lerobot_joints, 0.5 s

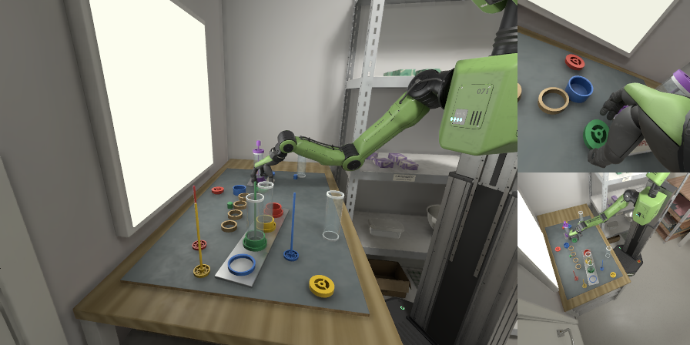R joints 23 29 87 -87 50, 557 -434 43, 0 1 -100, 57 -82 -1, 61, tips 15 9 124, 24 85 125, 6 85 125, -10 40 66. Torso joints 701. Base. Camera 830 457 412, -26 -91 -32, -96 27 0
{"j1.pos": 22.9, "j2.pos": 29.4, "j3.pos": 87.4, "j4.pos": -87.4, "j5.pos": 49.5, "grip.pos": 63, "thumb_x.pos": 15.1, "thumb_y.pos": 9.1, "thumb_z.pos": 124.2, "index_x.pos": 23.6, "index_y.pos": 84.9, "index_z.pos": 125.4, "middle_x.pos": 6.4, "middle_y.pos": 84.7, "middle_z.pos": 125.4, "ring_x.pos": -9.8, "ring_y.pos": 40.3, "ring_z.pos": 65.7, "t1.pos": 700.7, "forward.pos": 0.0, "left.pos": 0.0, "turn_left.pos": 0.0}

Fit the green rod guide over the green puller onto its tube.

{"j1.pos": 22.0, "j2.pos": 29.4, "j3.pos": 86.9, "j4.pos": -85.6, "j5.pos": 49.0, "grip.pos": 53, "thumb_x.pos": 15.1, "thumb_y.pos": 14.1, "thumb_z.pos": 124.2, "index_x.pos": 23.6, "index_y.pos": 79.9, "index_z.pos": 125.4, "middle_x.pos": 6.4, "middle_y.pos": 79.6, "middle_z.pos": 125.4, "ring_x.pos": -9.9, "ring_y.pos": 40.3, "ring_z.pos": 65.8, "t1.pos": 700.7, "forward.pos": 0.0, "left.pos": 0.0, "turn_left.pos": 0.0}
